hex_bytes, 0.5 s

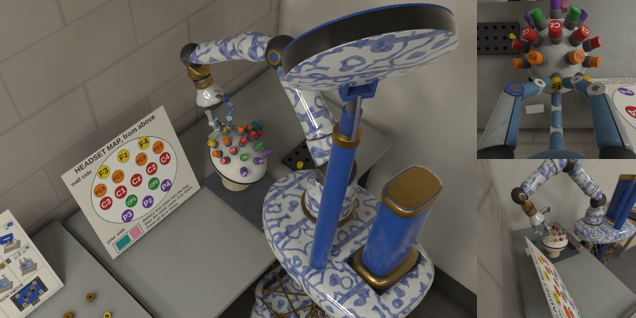R -63 1342 1186, 33 89 -31, -92 24 -30, 20, tips 0 -18 146, 16 9 146, -16 9 146. Base. Camera 2331, -1 79 61, 100 1 0

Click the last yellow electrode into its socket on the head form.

7744F773F70D66D7E4D158007E080680F80880E7E280C800800800800
